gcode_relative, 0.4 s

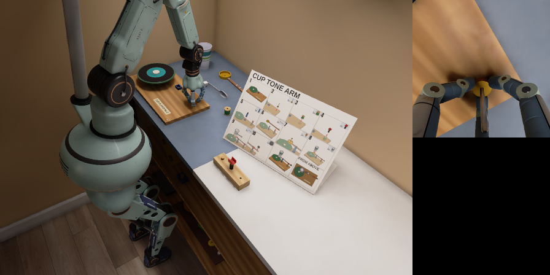R 346 82 853, 4 0 -100, 44 -90 2, 22, tips 0 -19 146, 17 10 147, -15 10 146. Base. Camera -255 -906 1716, 41 60 -69, 84 -55 3

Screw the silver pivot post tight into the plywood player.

G91 G1 X0.1 Y0.4 Z0.4 A1.8 B0.9 C-47.2 S7.5
M100 (index) -1.2 -0.6 -1.1
M100 (middle) -0.3 -1.0 -0.1
